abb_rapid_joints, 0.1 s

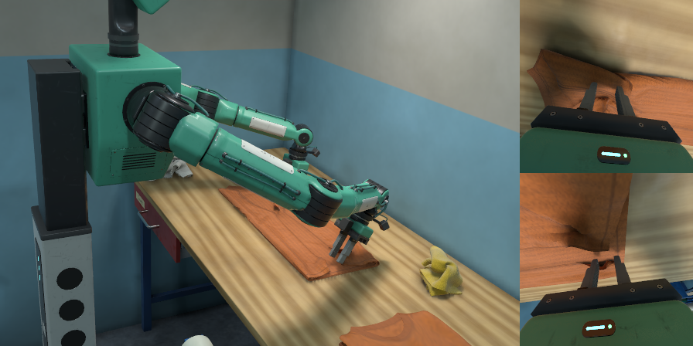R joints 61 25 -77 57 82 -101 30, 612 -237 839, -49 -1 -87, 1 -100 1, 29. L joints 65 20 -78 43 75 -84 22, 725 244 838, -17 0 -99, -1 -100 0, 36. Torso joints 740. Base. Camera -333 -1460 1696, 45 81 -37, 89 -46 6
T_ROB_R: MoveAbsJ [60.7,25.5,-77.0,57.1,82.0,-100.9,30.5], vmax, fine, tool0;
T_ROB_R: g_MoveTo 28.9;
T_ROB_L: MoveAbsJ [65.3,19.9,-77.6,43.3,75.2,-84.4,22.2], vmax, fine, tool0;
T_ROB_L: g_MoveTo 35.5;
Set_torso [739.9];
Set_base [0.0,0.0,0.0];

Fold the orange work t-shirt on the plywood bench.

T_ROB_R: MoveAbsJ [61.3,27.6,-76.3,63.0,79.7,-97.9,33.8], vmax, fine, tool0;
T_ROB_R: g_MoveTo 26.9;
T_ROB_L: MoveAbsJ [65.7,22.6,-77.2,48.3,73.8,-82.6,24.5], vmax, fine, tool0;
